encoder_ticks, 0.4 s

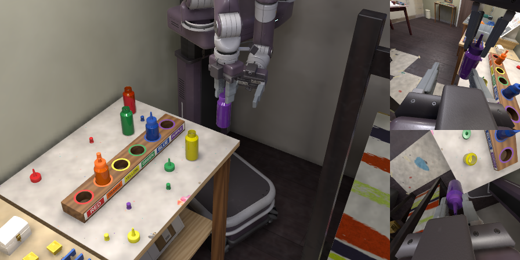R joints 25 10 32 112 0 26 63, 342 -320 255, 0 0 -100, -100 -4 0, 33. L joints -56 54 25 105 -3 -79 0, 347 -249 214, 50 -82 -27, -85 -52 1, 68. Torso joints 833. Base. Camera 1171 -1065 997, -62 48 -62, 61 79 0
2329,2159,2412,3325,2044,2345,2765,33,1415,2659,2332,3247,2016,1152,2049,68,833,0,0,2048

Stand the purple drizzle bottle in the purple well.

2496,2117,2503,3442,2054,2183,2752,0,1411,2667,2332,3238,2025,1153,2050,68,833,0,0,2048
